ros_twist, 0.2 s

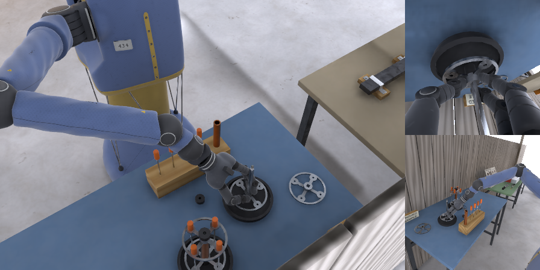R 836 155 61, 36 58 -73, -65 72 25, 13, tips 0 -22 176, 15 21 178, -15 6 177. Base. Camera 1383 -193 1214, -56 20 -80, 36 93 -1

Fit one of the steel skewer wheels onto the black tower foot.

twist: {linear: {x: 0.000, y: 0.000, z: -0.002}, angular: {x: 0.00, y: 0.00, z: 0.00}}
gripper: {position: 0.013}
thumb: {thumb_x: 0.000, thumb_y: -0.037, thumb_z: 0.009}
index: {index_x: 0.000, index_y: 0.041, index_z: 0.014}
middle: {middle_x: 0.000, middle_y: 0.022, middle_z: 0.009}
cmd_vel: {linear: {x: 0.000, y: 0.000}, angular: {z: 0.00}}
